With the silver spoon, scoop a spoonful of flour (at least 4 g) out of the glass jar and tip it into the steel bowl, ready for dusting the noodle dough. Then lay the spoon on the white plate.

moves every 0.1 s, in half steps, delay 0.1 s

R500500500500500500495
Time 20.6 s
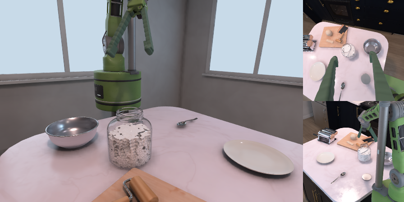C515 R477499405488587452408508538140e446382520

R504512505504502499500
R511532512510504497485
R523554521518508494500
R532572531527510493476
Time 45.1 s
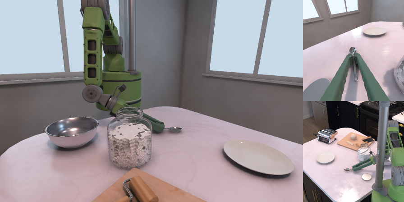C515 R511577419589546503503500400006e436448448

R502480499
R500458497
R499432498501496502500
R499416498505492504500
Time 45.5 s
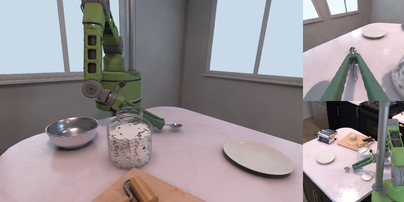C515 R511568419589546503503500400006e436440451

R495416496513488511500
R489426491519484519500
R477442485520486525500
R467454479518490529500
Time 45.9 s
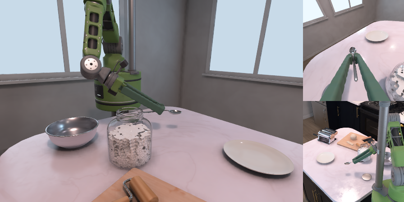C515 R508552417581556517512513402006e437427458

R461460474512494531500
R456460467509498533500
R452460461506504535500
R449460458504506536500
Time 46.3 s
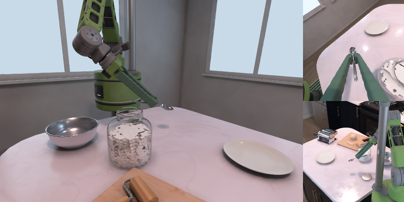C515 R499544410565572523509523403006e439420463

R449458453502510536500
R446458450498512534500
R445454448496514532500
R447450447494516532500
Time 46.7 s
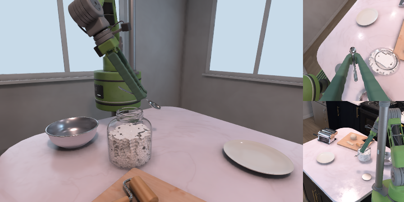C515 R485533398544588517492523403006e440415468

R448448446492518530500
R448446446491520529500
R448442446490520527500
R451442449487520527500
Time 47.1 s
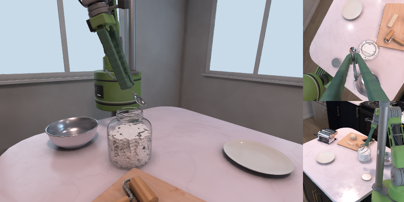C515 R474520386526596506474513404006e441410472

R453446453487520522500
R459454458487518519500
R468478466491514514500
R482500479494510509500
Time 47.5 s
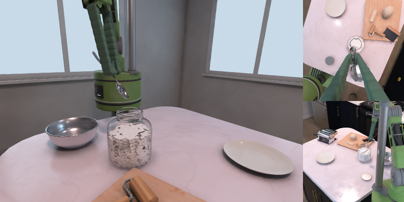C515 R466513379515599496462502408006e441408474

R493508490
hold
R498500501498500501500
hold
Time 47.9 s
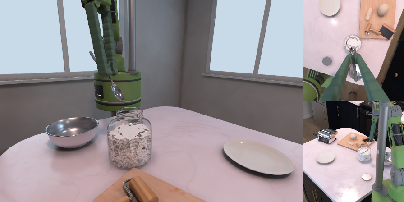C515 R465514377513599495460500408006e442408474

hold
hold
hold
R512520496
R521540492501500502500
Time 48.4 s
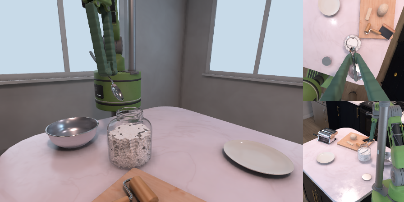C515 R466515377513599494460500408006e442408474

R529552489501500504500
R531554488501500504500
R531554488500500503500
R531554485500500503500
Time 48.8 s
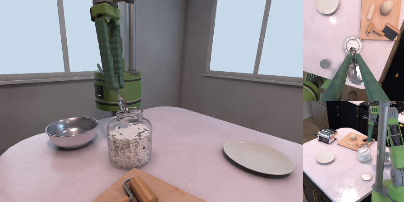C515 R472527375509599496460500408006e447415468

R529550486
R527546490501500502500
R521538492
R519534491500500503500
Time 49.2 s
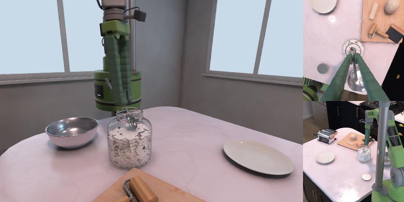C515 R478537372508600497460500408006e451423463

R517530493
R517528493
R512526493501500502500
R509524496
